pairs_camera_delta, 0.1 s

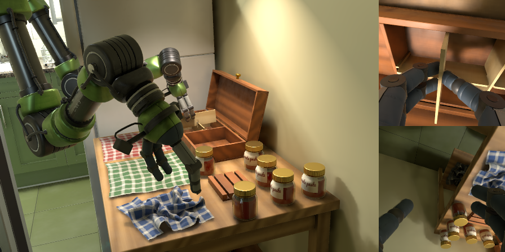R -21 93 679, 26 84 47, -66 -20 72, 72, tips 0 -45 145, 12 44 147, -12 44 147. L -2 -37 1431, 37 89 28, -27 -18 95, 0, tips 0 7 145, 12 -8 147, -12 -8 146. Base. Camera 522, -7 -94 -33

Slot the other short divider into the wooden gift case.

R: position x=+0 y=+0 z=+0 grip=-1 thumb thumb_x=+0 thumb_y=+0 thumb_z=+0 index index_x=+0 index_y=+1 index_z=+0 middle middle_x=+0 middle_y=+1 middle_z=+0 | L: position x=+1 y=+8 z=+3 rotation rx=+0.1 ry=+0.1 rz=-0.5 grip=+1 thumb thumb_x=+0 thumb_y=-25 thumb_z=-14 index index_x=+0 index_y=+26 index_z=-14 middle middle_x=+0 middle_y=+25 middle_z=-15 | base forward=+0 left=+0 turn_left=+0.0
